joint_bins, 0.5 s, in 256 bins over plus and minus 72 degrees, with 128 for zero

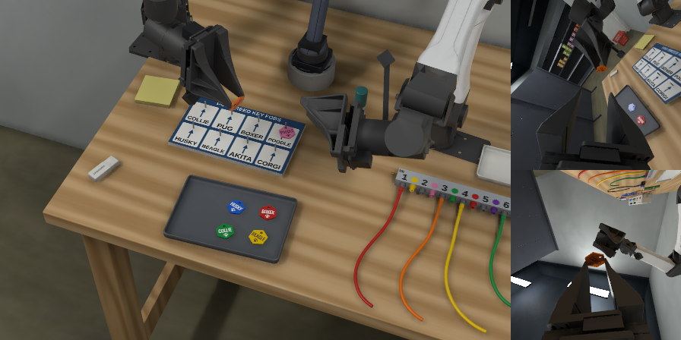R joints 29 -20 143 -30 47 -8, 325 -21 215, 29 95 -4, -95 29 -10, 29. L joints 1 -11 128 16 14 71, 317 118 246, 16 -97 -17, -41 9 -91, 46. Camera 1197 435 1186, -58 -28 -76, -43 90 0

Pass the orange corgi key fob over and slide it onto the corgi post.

129 126 149 67 124 150 65 150 130 134 81 132 158 156
